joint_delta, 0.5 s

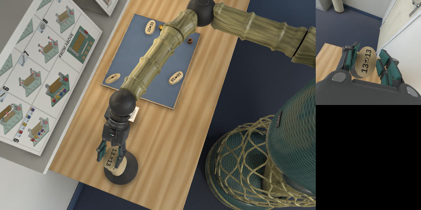R joints 84 14 97 91 94 52 -15, 739 305 326, 3 70 -71, 100 -4 1, 56. Torso joints 713. Base. Camera 527 401 1369, 10 -31 -95, -95 -30 0

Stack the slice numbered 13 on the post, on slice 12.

R486500489497490486494492 B500500500
